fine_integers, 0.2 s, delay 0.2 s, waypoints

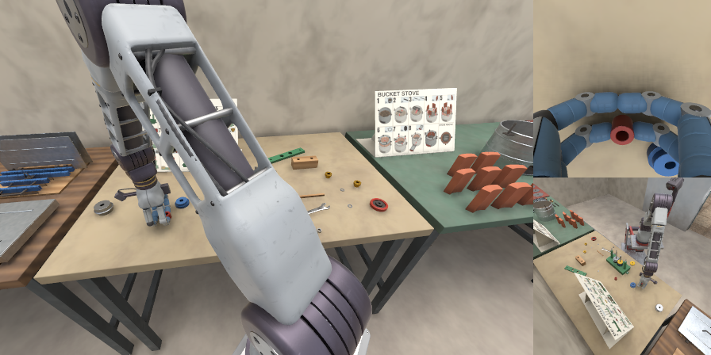R 835 -77 1, 0 0 -100, 80 -60 0, 0, tips 19 -10 126, 18 4 124, -18 17 130, -18 -17 130. Head -56 37. Camera 283 118 530, 45 -66 -60, -82 -57 0
83491,-7718,128,28113,13953,-4,0,1859,-951,12584,1842,356,12371,-1842,1669,13002,-1842,-1709,13012,-9687,6456

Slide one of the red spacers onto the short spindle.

83490,-7721,1628,28147,13885,28,1211,1862,-1421,13067,1842,1450,13094,-1842,1366,13100,-1842,-1410,13110,-9663,6462
